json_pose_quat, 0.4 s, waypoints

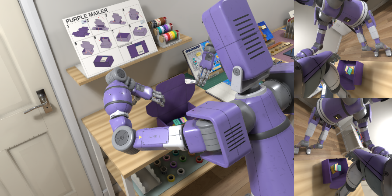R 508 -165 1022, 26 24 -94, -67 74 0, 96, tips 15 -29 113, 21 122 114, 4 121 116, -12 121 113. L 507 184 1021, 25 -23 -94, 67 74 0, 96, tips 15 29 113, 21 -122 113, 4 -122 115, -12 -122 111. Base. Camera -370 639 1736, 73 -38 -56, -53 -84 -12
{"right": {"position": [0.508, -0.165, 1.022], "rotation": [0.165, -0.354, 0.918, 0.065], "gripper": 0.096, "thumb": [0.015, -0.029, 0.113], "index": [0.021, 0.122, 0.114], "middle": [0.004, 0.121, 0.116], "ring": [-0.012, 0.121, 0.113]}, "left": {"position": [0.507, 0.184, 1.021], "rotation": [0.162, 0.352, 0.920, -0.062], "gripper": 0.096, "thumb": [0.015, 0.029, 0.113], "index": [0.021, -0.122, 0.113], "middle": [0.004, -0.122, 0.115], "ring": [-0.012, -0.122, 0.111]}, "base": [0.000, 0.000, 0.000]}

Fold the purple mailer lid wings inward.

{"right": {"position": [0.528, -0.137, 1.022], "thumb": [0.015, -0.020, 0.119], "index": [0.021, 0.102, 0.126], "middle": [0.004, 0.101, 0.125], "ring": [-0.012, 0.102, 0.122]}, "left": {"position": [0.527, 0.155, 1.021], "rotation": [0.162, 0.351, 0.920, -0.062], "thumb": [0.015, 0.019, 0.119], "index": [0.021, -0.102, 0.125], "middle": [0.004, -0.102, 0.125], "ring": [-0.012, -0.102, 0.122]}}
